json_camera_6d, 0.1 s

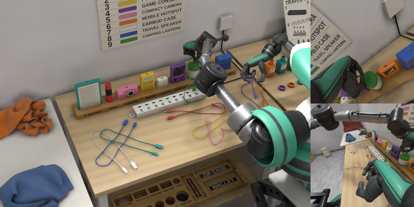R 409 -83 1805, -7 100 -4, -99 -7 8, 10, tips 18 29 107, 18 65 108, 6 43 74, -10 40 66, -22 40 59. L 179 -205 2013, -7 70 71, 40 67 -62, 0, tips 17 -37 106, 19 -53 109, 6 -45 63, -10 -43 56, -22 -42 51. Base. Camera 1324, 1 -74 -67
{"right": {"position": [0.409, -0.083, 1.805], "rotation": [-0.076, -0.051, -0.996, -0.994, -0.071, 0.080], "gripper": 0.010, "thumb": [0.018, 0.029, 0.107], "index": [0.018, 0.065, 0.108], "middle": [0.006, 0.043, 0.074], "ring": [-0.010, 0.040, 0.066], "little": [-0.022, 0.040, 0.059]}, "left": {"position": [0.179, -0.205, 2.013], "rotation": [0.913, -0.241, 0.330, 0.402, 0.675, -0.619], "gripper": 0.000, "thumb": [0.017, -0.037, 0.106], "index": [0.019, -0.053, 0.109], "middle": [0.006, -0.045, 0.063], "ring": [-0.010, -0.043, 0.056], "little": [-0.022, -0.042, 0.051]}, "base": [0.000, 0.000, 0.000]}

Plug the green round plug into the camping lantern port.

{"right": {"position": [0.409, -0.083, 1.806], "rotation": [-0.077, -0.052, -0.996, -0.994, -0.070, 0.080], "gripper": 0.009, "thumb": [0.018, 0.030, 0.107], "index": [0.018, 0.065, 0.108], "middle": [0.006, 0.044, 0.074], "ring": [-0.010, 0.040, 0.065], "little": [-0.022, 0.040, 0.059]}, "left": {"position": [0.179, -0.196, 2.021], "rotation": [0.913, -0.239, 0.331, 0.402, 0.670, -0.624], "gripper": 0.000, "thumb": [0.019, -0.050, 0.099], "index": [0.022, -0.040, 0.100], "middle": [0.006, -0.045, 0.063], "ring": [-0.010, -0.044, 0.056], "little": [-0.022, -0.042, 0.051]}, "base": [0.000, 0.000, 0.000]}
